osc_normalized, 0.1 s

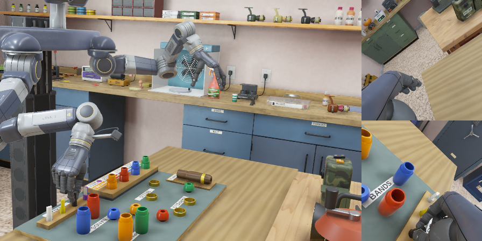R 473 -378 51, 0 0 -100, 21 -98 0, 0, tips 15 39 124, 16 56 125, 6 44 71, -10 40 63, -21 39 57. L 560 275 316, -1 0 -100, -99 -17 1, 96, tips 15 12 123, 21 -106 124, 4 -106 125, -13 -107 122, -28 -104 102. Base. Camera 1200 -1142 511, -46 86 -22, 88 48 6

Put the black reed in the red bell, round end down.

[0.000, 0.000, 0.050, 0.000, 0.000, 0.000, 0.99, 0.000, 0.000, 0.000, 0.000, 0.000, 0.000, 0.000, 0.001, -0.008, 0.000, -0.002, -0.011, 0.000, 0.000, 0.000, 0.000, 0.000, 0.000, 0.000, 0.000, 0.000, -1.00, 0.000, 0.000, 0.000, 0.000, 0.000, 0.000, 0.000, 0.000, 0.000, 0.000, 0.000, 0.000, 0.000, 0.000, 0.000, 0.000, 0.000, 0.000]
